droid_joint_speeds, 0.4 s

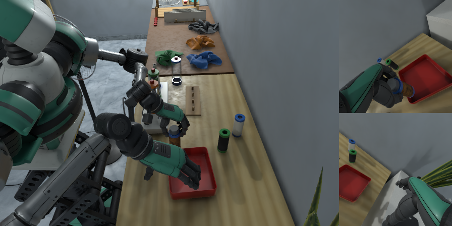R joints 73 80 -56 134 -112 80 -127, 421 -252 304, 0 0 -100, 100 0 0, 96, tips 15 -12 123, 21 106 124, 4 106 125, -13 107 122, -28 104 102. L joints 64 26 -73 118 30 -103 83, 430 8 182, 0 1 -100, -99 -12 0, 36, tips 15 -22 124, 21 -72 126, 4 -73 125, -12 -66 122, -28 -68 110. Torso joints 313. Base. Camera 440 -583 806, -3 75 -66, 100 0 -4

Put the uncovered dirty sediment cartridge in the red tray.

[0.00, 0.00, 0.00, 0.00, 0.00, -0.01, 0.00, 0.00, 0.000, 0.000, 0.000, 0.000, 0.000, 0.000, 0.000, 0.000, 0.000, 0.000, 0.000, 0.000, 0.000, 0.000, 0.000, 0.00, -0.02, -0.02, -0.02, -0.01, 0.00, 0.01, 0.78, 0.000, 0.000, 0.000, 0.000, 0.000, 0.000, 0.000, 0.000, 0.000, 0.000, 0.000, 0.000, 0.000, 0.000, 0.000, 0.000, 0.000, 0.000, 0.000]
